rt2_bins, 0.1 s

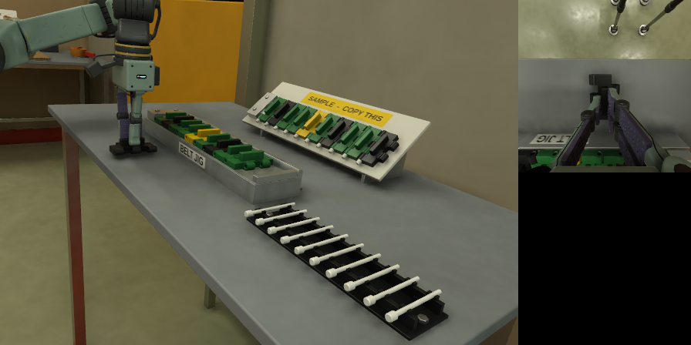R 475 -241 39, 0 0 -100, 1 100 0, 9. Base. Camera 190 -1006 269, 59 73 -34, 80 -59 11

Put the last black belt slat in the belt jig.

0 129 126 143 128 128 134 241 128 128 128
